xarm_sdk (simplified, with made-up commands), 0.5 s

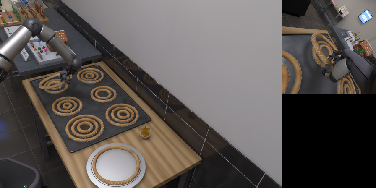R 446 -272 85, 0 0 -100, 31 95 0, 2, tips 15 30 88, 18 53 92, 5 37 53, -9 35 48. Base. Camera -652 -1095 1022, 77 23 -60, 35 -93 9
arm.set_servo_cartesian([445.7, -271.7, 85.1, 179.9, 0.2, 161.9])
arm.set_gripper_position(23)
arm.move_thumb(15.4, 30.4, 88.3)
arm.move_index(17.7, 53.4, 92.3)
arm.move_middle(5.2, 37.0, 53.0)
arm.move_ring(-8.6, 34.6, 48.0)
base.move(0.0, 0.0, 0.0)

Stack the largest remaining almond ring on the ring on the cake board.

arm.set_servo_cartesian([382.6, -341.2, 127.2, 180.0, 0.2, 138.5])
arm.set_gripper_position(0)
arm.move_thumb(16.5, 40.4, 83.8)
arm.move_index(17.7, 38.4, 83.3)
arm.move_middle(5.2, 37.2, 52.7)
arm.move_ring(-8.6, 35.6, 47.0)
base.move(-0.1, -0.1, 0.0)
